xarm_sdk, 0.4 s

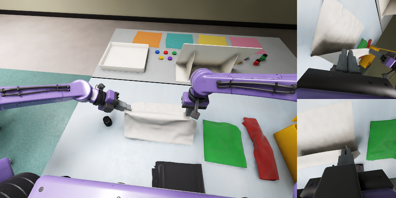R 441 -147 155, 0 -1 -100, 1 -100 1, 3. L 437 139 152, 12 -74 -67, 22 -64 74, 6. Base. Head 6 54. Camera 122 8 684, 58 6 -81, 10 -100 0
right.set_servo_cartesian([440.7, -147.1, 154.5, 179.4, -0.2, 0.3])
right.set_gripper_position(23)
left.set_servo_cartesian([436.6, 139.0, 151.8, 132.0, 4.9, 13.6])
left.set_gripper_position(55)
base.move(0.0, 0.0, 0.0)
head.move(5.7, 54.4)

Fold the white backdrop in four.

right.set_servo_cartesian([489.6, -148.2, 126.9, 179.4, -6.1, 0.3])
right.set_gripper_position(36)
left.set_servo_cartesian([485.8, 138.4, 125.0, 132.8, 3.0, 17.8])
left.set_gripper_position(0)
